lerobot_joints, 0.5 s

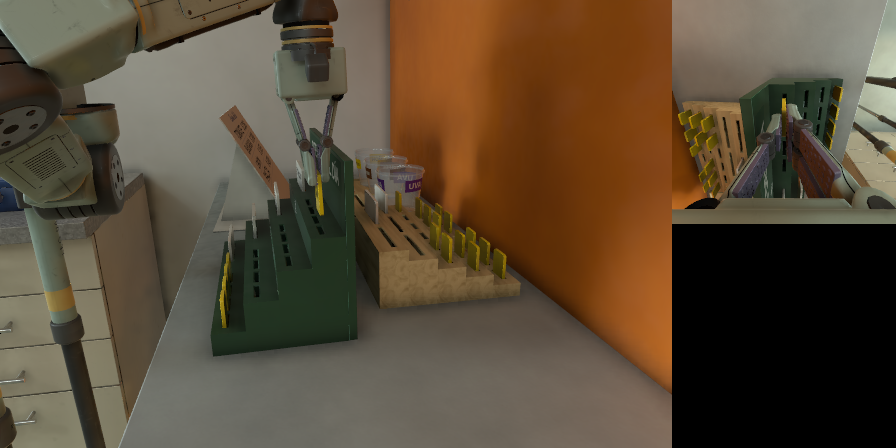R joints 85 111 -59 115 -58 106 129, 566 -130 235, 3 0 -100, -100 -2 -3, 4. Torso joints 617. Base. Camera 504 -763 359, 13 95 -30, 99 -14 -4
{"j1.pos": 85.4, "j2.pos": 110.6, "j3.pos": -59.0, "j4.pos": 115.3, "j5.pos": -58.1, "j6.pos": 105.6, "j7.pos": 129.1, "grip.pos": 3, "t1.pos": 617.0, "forward.pos": 0.0, "left.pos": 0.0, "turn_left.pos": 0.0}

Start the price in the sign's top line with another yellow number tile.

{"j1.pos": 85.8, "j2.pos": 109.4, "j3.pos": -60.4, "j4.pos": 117.2, "j5.pos": -59.3, "j6.pos": 104.2, "j7.pos": 129.5, "grip.pos": 0, "t1.pos": 617.0, "forward.pos": 0.0, "left.pos": 0.1, "turn_left.pos": 0.0}
